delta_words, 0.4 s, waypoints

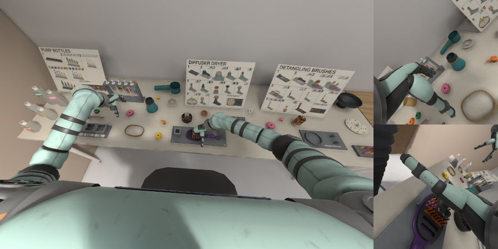R 65 698 336, -1 100 1, -100 -2 9, 0, tips 104 16 34, 16 28 62, 5 29 61. L -349 521 412, 0 100 -1, -8 -1 -100, 81, tips 13 10 103, 18 -89 104, 3 -89 105. Base. Camera 723, 0 86 51, 100 0 0

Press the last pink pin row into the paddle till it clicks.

R right 3 up 6 tipnear 1 tipright 1 open 2t500500500i500500500m499504508 L right 1 down 1 away 3 tipaway 0 B500500500
